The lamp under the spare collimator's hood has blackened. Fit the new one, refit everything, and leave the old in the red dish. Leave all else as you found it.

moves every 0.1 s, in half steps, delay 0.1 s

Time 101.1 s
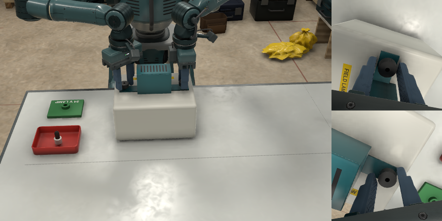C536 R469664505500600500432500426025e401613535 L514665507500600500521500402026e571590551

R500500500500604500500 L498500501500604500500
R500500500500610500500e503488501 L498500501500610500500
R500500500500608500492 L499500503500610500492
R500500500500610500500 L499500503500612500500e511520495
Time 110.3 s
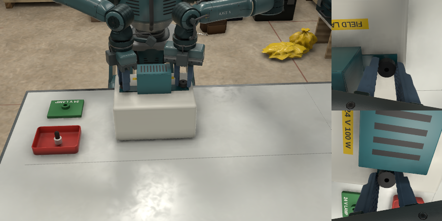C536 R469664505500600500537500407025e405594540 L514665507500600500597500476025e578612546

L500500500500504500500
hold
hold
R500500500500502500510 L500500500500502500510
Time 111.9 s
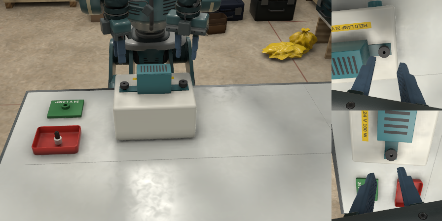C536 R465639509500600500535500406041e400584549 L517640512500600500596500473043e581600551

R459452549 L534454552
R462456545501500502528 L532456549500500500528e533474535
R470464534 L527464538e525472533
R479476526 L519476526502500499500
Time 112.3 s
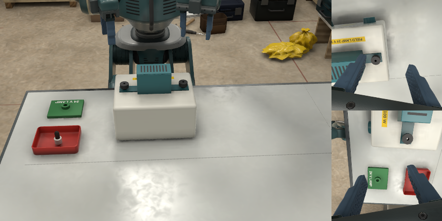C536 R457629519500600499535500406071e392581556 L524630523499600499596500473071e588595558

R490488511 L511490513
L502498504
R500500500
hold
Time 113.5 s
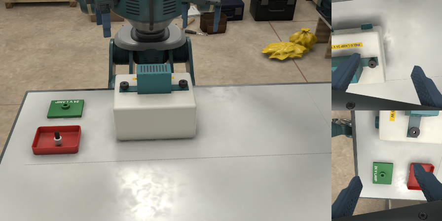C536 R455627522499600500535500406079e390580558 L526628525500600500596500473080e589595559

done
